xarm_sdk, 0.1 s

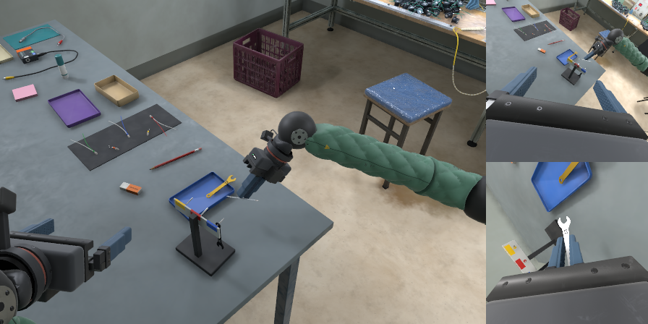R 923 68 95, 14 62 -77, -13 -76 -64, 10. L 780 447 382, 59 -61 -53, -70 -71 4, 110. Camera 361 462 851, 60 -41 -69, -57 -82 0
right.set_servo_cartesian([923.4, 68.5, 94.5, -140.5, -1.6, -10.8])
right.set_gripper_position(77)
left.set_servo_cartesian([780.0, 446.9, 382.2, 175.2, -57.7, -40.4])
left.set_gripper_position(850)

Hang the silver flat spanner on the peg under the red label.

right.set_servo_cartesian([921.1, 85.6, 98.5, -140.6, 11.7, -19.8])
right.set_gripper_position(48)
left.set_servo_cartesian([779.9, 446.8, 382.4, 175.3, -57.7, -40.5])
